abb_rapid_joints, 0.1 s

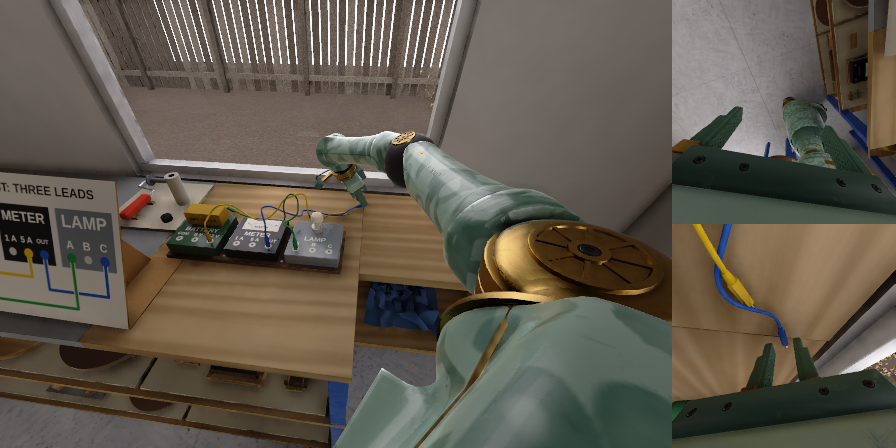R joints 90 51 -108 37 108 -93 140, 503 -654 31, -22 -40 -89, 86 -51 1, 26. L joints 146 47 -123 91 162 -119 76, 490 310 333, -7 0 -100, 0 -100 0, 110. Torso joints 277. Base. Head -52 41. Camera 144 -66 521, 47 -59 -65, -79 -62 0
T_ROB_R: MoveAbsJ [89.8,51.1,-107.7,36.9,107.8,-92.9,139.9], vmax, fine, tool0;
T_ROB_R: g_MoveTo 26.3;
T_ROB_L: MoveAbsJ [146.1,47.2,-123.4,90.5,161.7,-118.6,75.5], vmax, fine, tool0;
T_ROB_L: g_MoveTo 110.0;
Set_torso [277.2];
Set_base [0.0,0.0,0.0];
Set_head [-51.8,40.9];

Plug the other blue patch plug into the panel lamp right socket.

T_ROB_R: MoveAbsJ [87.4,48.4,-106.9,31.7,108.4,-91.7,138.6], vmax, fine, tool0;
Set_base [0.1,0.0,0.0];
